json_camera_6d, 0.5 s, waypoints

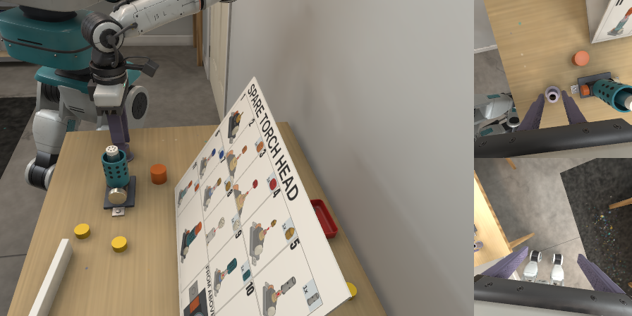R -689 -262 679, -6 77 63, -95 -25 21, 128. L -264 -31 819, -6 77 63, 12 63 -77, 45. Base. Camera 547, 6 -77 -63
{"right": {"position": [-0.689, -0.262, 0.679], "rotation": [-0.318, 0.582, -0.749, -0.946, -0.248, 0.210], "gripper": 0.128}, "left": {"position": [-0.264, -0.031, 0.819], "rotation": [0.991, -0.030, 0.132, 0.121, 0.633, -0.765], "gripper": 0.045}, "base": [0.000, 0.000, 0.000]}

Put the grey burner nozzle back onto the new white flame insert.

{"right": {"position": [-0.689, -0.262, 0.679], "rotation": [-0.318, 0.582, -0.748, -0.946, -0.248, 0.210], "gripper": 0.128}, "left": {"position": [-0.266, -0.016, 0.832], "rotation": [0.991, -0.029, 0.132, 0.120, 0.632, -0.766], "gripper": 0.045}, "base": [0.000, 0.000, 0.000]}
